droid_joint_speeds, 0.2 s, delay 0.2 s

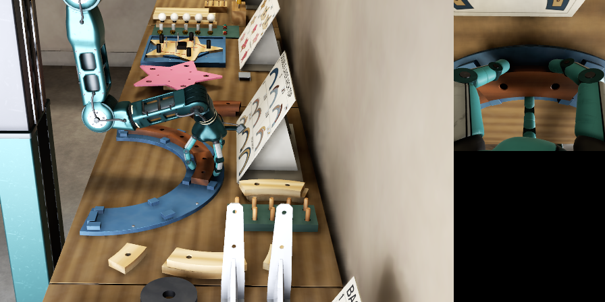R joints 5 -3 111 35 -88 122, 394 37 881, 0 0 -100, -53 -85 0, 71, tips 0 -43 152, 36 21 152, -40 23 152. Torso joints 771. Base. Camera 382 -1664 1788, 3 89 -45, 100 -3 2

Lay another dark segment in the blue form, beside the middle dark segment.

[-0.18, 0.24, 0.51, 0.08, -0.65, 0.37, 0.31, 0.000, -0.007, 0.000, 0.000, 0.000, 0.000, 0.006, -0.003, 0.001, 0.000, 0.000, 0.000, 0.00]
